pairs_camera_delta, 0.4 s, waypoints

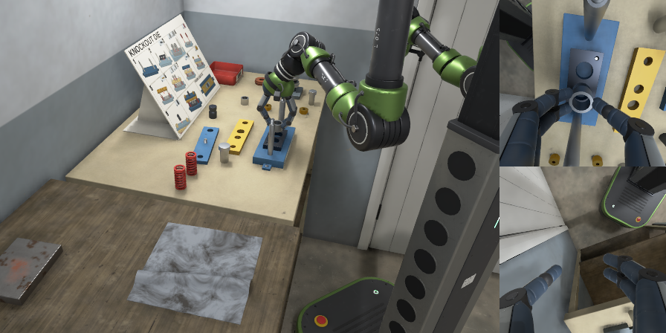R 510 -309 1503, -4 83 56, -50 47 -73, 60, tips 0 -39 145, 12 38 146, -12 38 146. L 80 -134 1259, -1 84 55, -98 -12 16, 26, tips 0 21 145, 12 -22 146, -12 -21 146. Base. Camera 671, 4 -83 -56

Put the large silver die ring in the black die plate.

R: position x=+0 y=+0 z=+0 rotation rx=+0.1 ry=+0.0 rz=+0.0 grip=+1 thumb thumb_x=+0 thumb_y=+0 thumb_z=+0 index index_x=+0 index_y=+0 index_z=+0 middle middle_x=+0 middle_y=+0 middle_z=+0 | L: position x=+2 y=+5 z=+4 rotation rx=+0.3 ry=+0.3 rz=-0.2 grip=-15 thumb thumb_x=+0 thumb_y=-10 thumb_z=-3 index index_x=+0 index_y=+9 index_z=-3 middle middle_x=+0 middle_y=+8 middle_z=-3 | base forward=+0 left=+0 turn_left=+0.0
